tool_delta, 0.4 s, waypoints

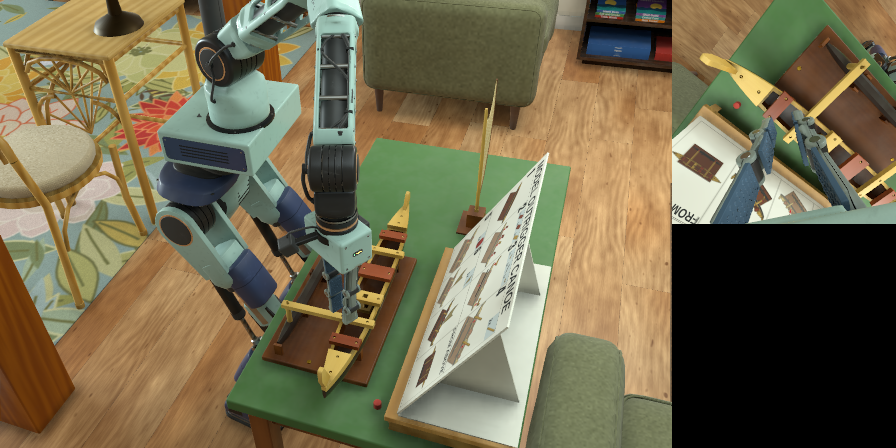R -36 840 794, 0 100 0, -61 0 79, 24. Base. Camera 1001, -4 64 77, 100 6 0

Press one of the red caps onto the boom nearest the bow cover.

R505462506501500428509 B500500500
